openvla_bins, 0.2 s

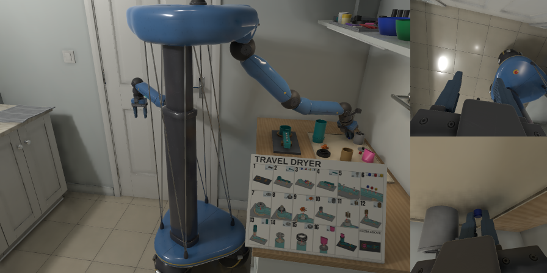R 832 -5 1677, 46 62 63, -56 -35 75, 13. L -433 -139 1967, 0 91 42, 99 7 -15, 56. Base. Camera 1547, 0 -91 -42

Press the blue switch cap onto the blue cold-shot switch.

124 113 122 128 115 118 1 128 128 128 128 128 128 153 128 128 128
